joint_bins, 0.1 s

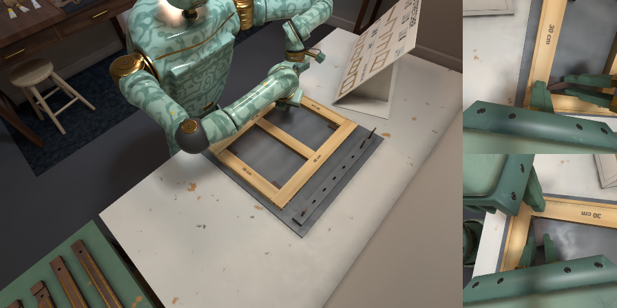R joints 106 8 -84 93 -104 85 -54, 474 115 34, -18 43 -88, 93 38 -1, 16. L joints 105 57 -76 137 -130 108 45, 460 182 41, 22 -14 -97, -2 -99 14, 0. Torso joints 131. Base. Camera 835 -448 688, -44 36 -82, 70 71 -7

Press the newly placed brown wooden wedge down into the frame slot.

128 126 128 126 128 128 128 0 128 128 128 128 128 128 128 1 128 128 128 128
